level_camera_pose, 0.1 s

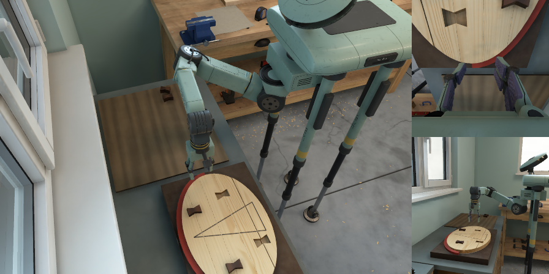R -14 984 692, 0 100 -1, -94 0 -33, 60. Base. Camera 1097, 0 76 65, 100 -1 0
R497746423500600499406500467060 B500500500

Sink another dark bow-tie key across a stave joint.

R492746437501600500406501467060
